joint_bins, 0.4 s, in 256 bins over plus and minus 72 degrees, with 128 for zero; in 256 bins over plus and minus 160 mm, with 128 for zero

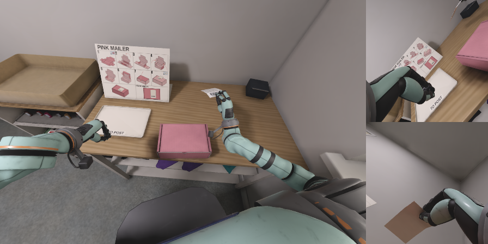R joints 0 48 -24 124 72 58 -77, 467 -286 1024, 100 -5 -9, 9 0 100, 0, tips 12 34 104, 17 41 105, 4 42 105. L joints 41 70 -38 144 62 -81 78, 410 165 979, 19 -8 -98, -89 41 -21, 0, tips 12 -33 104, 18 -40 105, 4 -41 105. Torso joints 251. Base. Camera 127 -22 1369, 56 -19 -80, -28 -96 3

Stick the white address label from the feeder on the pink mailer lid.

127 128 128 129 128 128 127 0 128 128 128 128 128 128 128 128 128 127 129 129 129 128 129 128 1 128 128 128 128 128 128 128 128 128 128 124 132 126
